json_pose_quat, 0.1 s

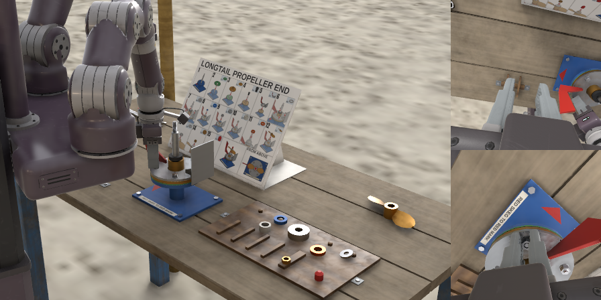R 324 182 107, 0 0 -100, 40 92 0, 12. L 401 414 307, 0 0 -100, 26 -96 0, 30. Base. Camera -368 -1420 945, 45 79 -42, 87 -50 0
{"right": {"position": [0.324, 0.182, 0.107], "rotation": [0.000, 0.203, 0.979, 0.002], "gripper": 0.012}, "left": {"position": [0.401, 0.414, 0.307], "rotation": [0.000, 0.991, 0.132, 0.001], "gripper": 0.030}, "base": [0.000, 0.000, 0.000]}

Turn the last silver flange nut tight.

{"right": {"position": [0.326, 0.184, 0.107], "rotation": [0.000, 0.449, 0.893, 0.002], "gripper": 0.000}}
